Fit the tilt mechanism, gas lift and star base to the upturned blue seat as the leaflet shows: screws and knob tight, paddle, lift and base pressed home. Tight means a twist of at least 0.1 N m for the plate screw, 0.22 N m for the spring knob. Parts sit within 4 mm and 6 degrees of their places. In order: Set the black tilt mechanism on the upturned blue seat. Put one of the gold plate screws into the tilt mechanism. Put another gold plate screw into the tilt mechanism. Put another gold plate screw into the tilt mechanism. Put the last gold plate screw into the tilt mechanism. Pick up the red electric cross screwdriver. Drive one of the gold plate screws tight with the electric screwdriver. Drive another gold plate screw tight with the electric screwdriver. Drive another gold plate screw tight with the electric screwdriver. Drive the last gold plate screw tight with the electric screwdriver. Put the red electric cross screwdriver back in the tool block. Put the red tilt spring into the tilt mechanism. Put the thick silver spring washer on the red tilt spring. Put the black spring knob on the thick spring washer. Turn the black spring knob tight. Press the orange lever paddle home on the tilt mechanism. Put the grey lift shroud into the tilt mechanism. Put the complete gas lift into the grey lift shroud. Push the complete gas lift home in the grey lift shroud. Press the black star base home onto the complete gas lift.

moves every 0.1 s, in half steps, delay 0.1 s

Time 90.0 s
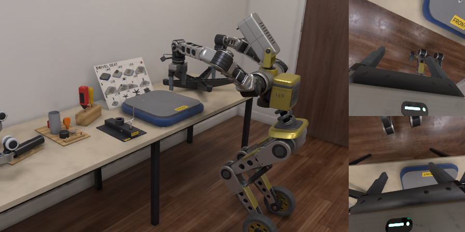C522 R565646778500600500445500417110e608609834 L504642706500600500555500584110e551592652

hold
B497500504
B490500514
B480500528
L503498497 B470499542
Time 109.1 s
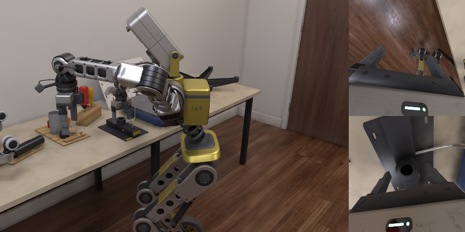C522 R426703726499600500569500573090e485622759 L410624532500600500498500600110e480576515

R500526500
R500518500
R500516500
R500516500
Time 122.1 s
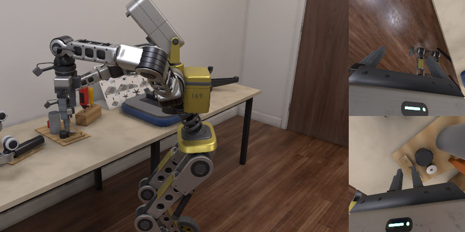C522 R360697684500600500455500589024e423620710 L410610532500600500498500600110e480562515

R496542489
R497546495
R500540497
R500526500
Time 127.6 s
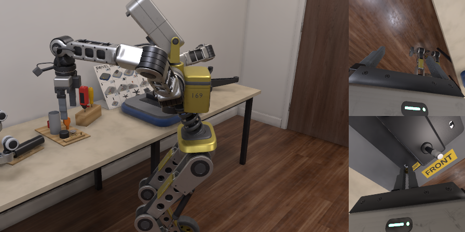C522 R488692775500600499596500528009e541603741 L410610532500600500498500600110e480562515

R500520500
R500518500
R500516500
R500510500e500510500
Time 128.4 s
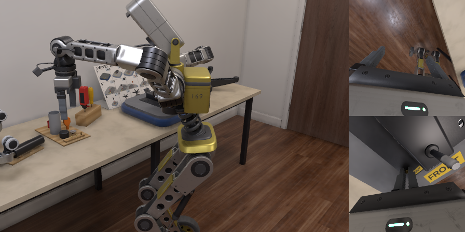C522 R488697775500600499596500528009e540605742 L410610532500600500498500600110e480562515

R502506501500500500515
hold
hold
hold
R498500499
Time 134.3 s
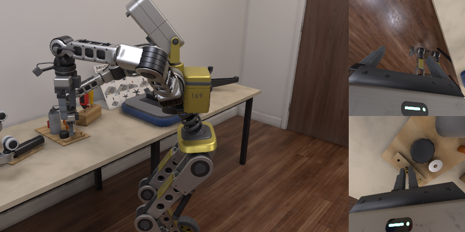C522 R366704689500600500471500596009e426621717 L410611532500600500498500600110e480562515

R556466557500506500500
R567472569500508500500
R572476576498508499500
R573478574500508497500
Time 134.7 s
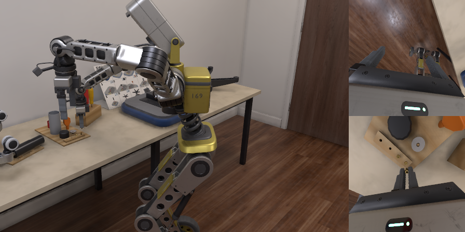C522 R379698704500600500476500597009e437614736 L410610532500600500498500600110e480562515

R573476574501508498500
R573476574500508500500
R573476574498508499500
R570476574500506497500
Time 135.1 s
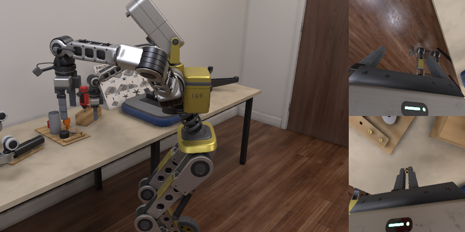C522 R395692720500600500483500598009e455610750 L410610532500600500498500600110e480562515

R570476574501506498500
R572476573500508500500
R573476574500508500500
R572478576501508498500
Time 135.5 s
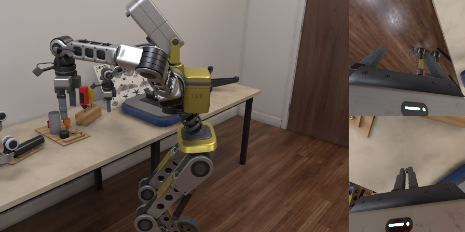C522 R411687737500600500488500599009e476608758 L410610532500600500498500600110e480562515

R572478576501508498500
R573476574500508500500
R572476573500508500500
R572476573498508499500e579504492
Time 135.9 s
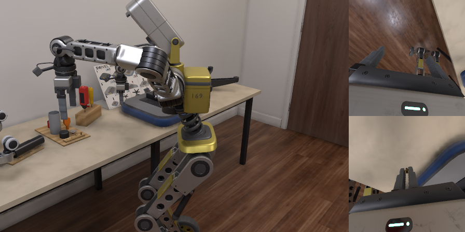C522 R427682754500600500494500600009e496608759 L410610532500600500498500600110e480562515

R572476576500508497500e576508489
R572478576501508498500e571510485
R570476574500508500500
R572476573500508500500
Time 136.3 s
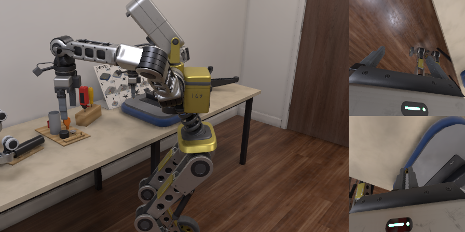C522 R443676771500600499500501600009e512609757 L410610532500600500498500600110e480562515

R573476574501508498500
R572476576501508498500
R573478574500508500500e533500486
R573478571500508500500e526504488
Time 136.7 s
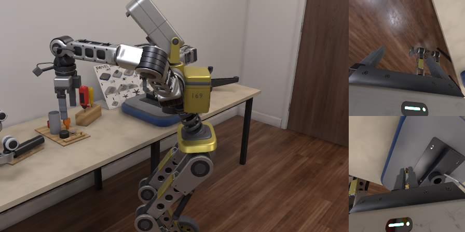C522 R459671787500600499506501600009e521609753 L410611532500600500498500600110e480562515

R574484564501508498500e523506488
R575492557501508498500
R580502545500506500500
R583512532500508500500
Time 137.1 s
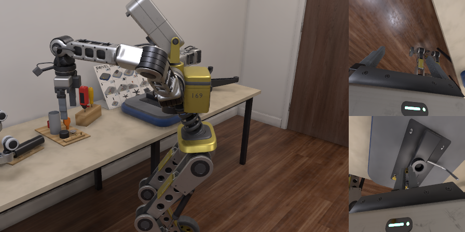C522 R475669800501600499512501599009e527609750 L410610532500600500498500600110e480562515

R586522519501508498500e537508476
R588532508501508498500 Le500500500
R589542498500508500500
R592546492500508500500
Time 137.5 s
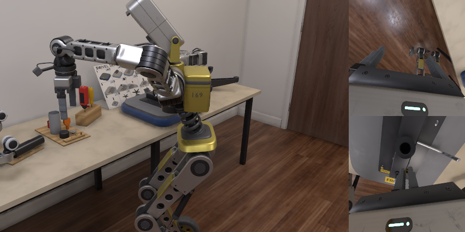C522 R495676803501600499518500598009e536613744 L410611532500600500498500600110e480562515

R587548491500506500500
R577550490500506500500
R546546492
R518538497
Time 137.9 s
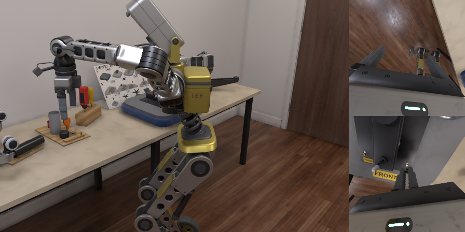C522 R511686801501600499522501598009e542615739 L410610532500600500498500600110e480562515

R502522501
hold
hold
hold
R498504499
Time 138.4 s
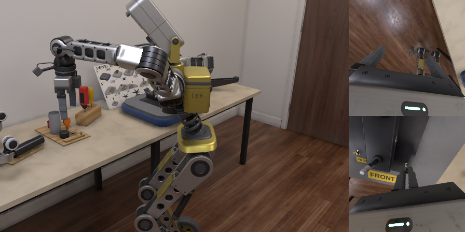C522 R511689801501600499522500598009e542616739 L410610532500600500498500600110e480562515

R498508499
R497516500
R496520502
R497520500
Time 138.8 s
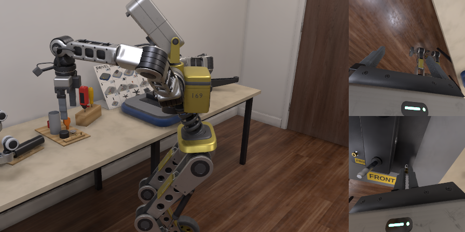C522 R510692801501600499522500598009e541617739 L410610532500600500498500600110e480562515

R498518499
R500518500
R500516500
R500514500e498514499
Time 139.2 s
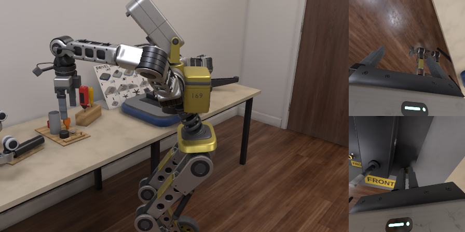C522 R510695801501600500522500598009e540618740 L410611532500600500498500600110e480562515

R500516500
R500518500
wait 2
R500514500
R500508500
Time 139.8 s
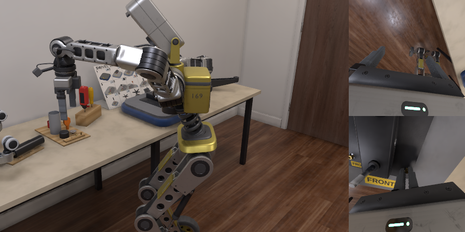C522 R510695801501600500522500598009e540619740 L410611532500600500498500600110e480562515

R500498500
R500486500
R500474500
R503472500
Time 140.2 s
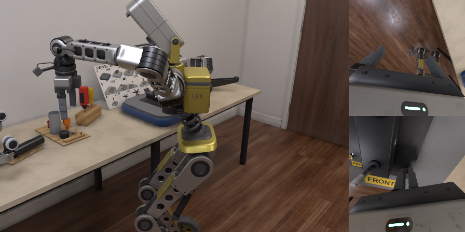C522 R510693801501600499522500598009e541618739 L410610532500600500498500600110e480562515

R503482500
R500490500
hold
hold
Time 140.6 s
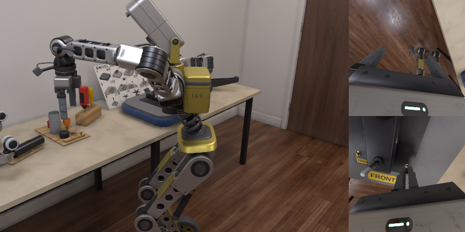C522 R510689801501600499522500598009e542616739 L410610532500600500498500600110e480562515

R500498500
hold
R500500500
R500506500
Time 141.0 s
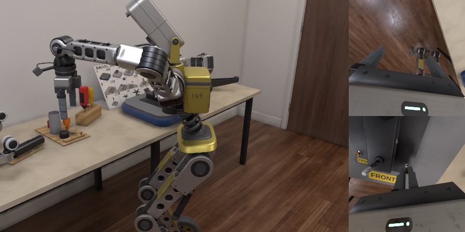C522 R510689801501600499522500598009e542616739 L410610532500600500498500600110e480562515

R500510500
R500516500
R500522500
R500522500
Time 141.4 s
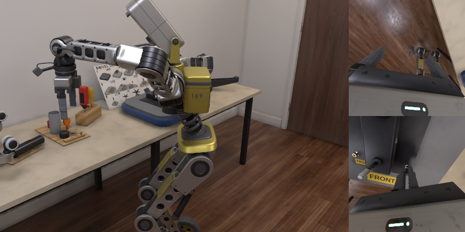C522 R510693801501600499522500598009e541617739 L410610532500600500498500600110e480562515

R500518500
R500516500
R500516500e497512500
R500512500e498512499
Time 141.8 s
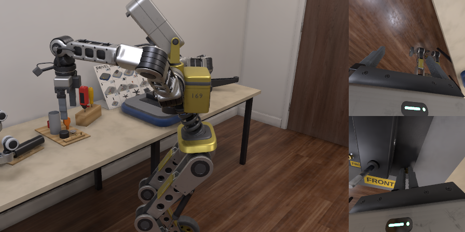C522 R510696801501600499522501598011e540619740 L410610532500600500498500600110e480562515

R502506501
hold
R500504500
hold
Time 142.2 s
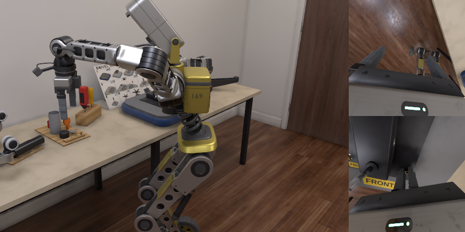C522 R510697801501600499522500598009e540620740 L410610532500600500498500600110e480562515

hold
R502504501500500500515
hold
R500504500
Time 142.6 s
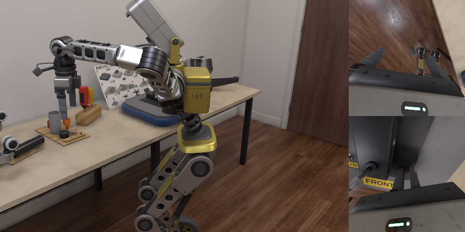C522 R511697801501600499522500598024e540620740 L410610532500600500498500600110e480562515

hold
R500496500
R500484500
R493466502
R483448504500496500500
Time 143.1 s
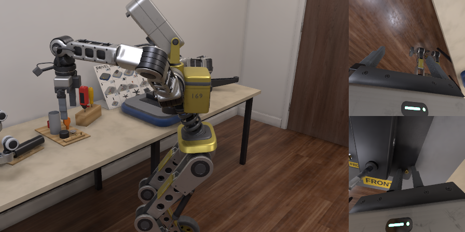C522 R510695801501600500522500598024e541618740 L410610532500600500498500600110e480562515

R465434512500492500500
R445428518500488500500e478476523
R430430519500486500500e468484528
R427434516500486500500
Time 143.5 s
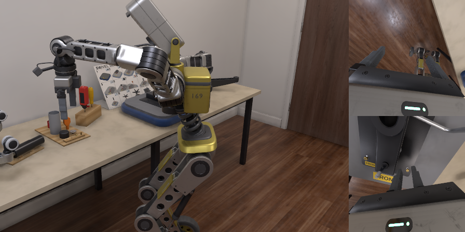C522 R501680804501600500515500599024e537613744 L410610532500600500498500600110e480562515

R424442508500484500500
R420454494500484500500
R416466480500486500500e469492521
R415478466500484500500e471500518
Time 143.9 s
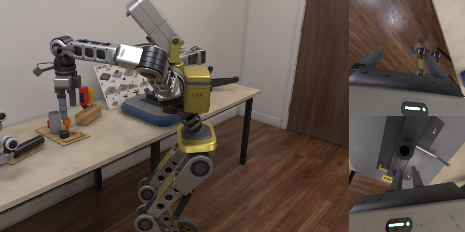C522 R484668804501600500504500600024e529609749 L410610532500600500498500600110e480562515

R415488455500484500500
R411496447500486500500
R412500442500486500500
R411502441499484502500e460502518
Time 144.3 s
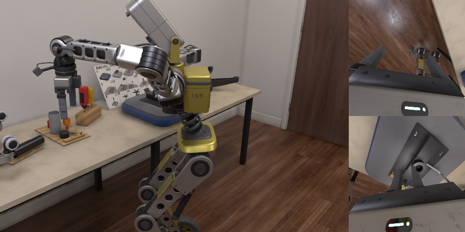C522 R465666793501600500492500600024e522608753 L410610532500600500498500600110e480562515

R411500441499484502500e455508519
R412500442500484500500
R412500442500484500500
R411502441499486502500
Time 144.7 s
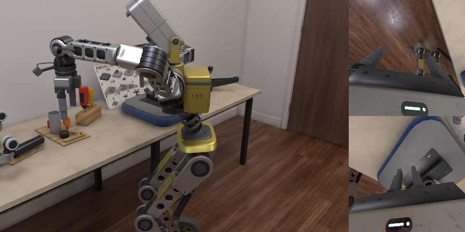C522 R445666780501600501480500598024e511608757 L410610532500600500498500600110e480562515

R412504440499486502500
R416506438500484500500
R420510436500484500500
R423514433500484500500
